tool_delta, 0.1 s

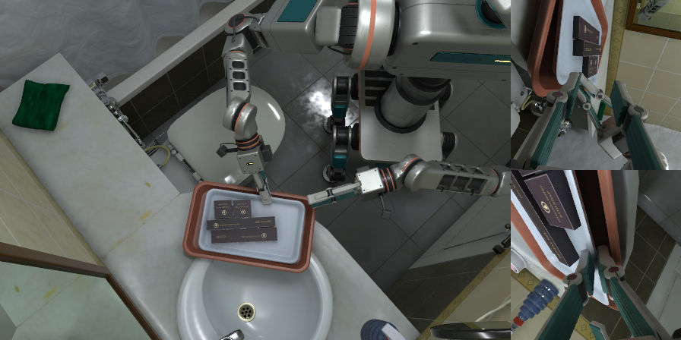R 35 1189 287, 27 72 -64, 11 63 77, 6. L 168 1127 264, -94 27 -22, -28 -96 -1, 40. Camera 1230, 0 95 30, 100 0 0

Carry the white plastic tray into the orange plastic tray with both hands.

R500498500500500500515 L500500500
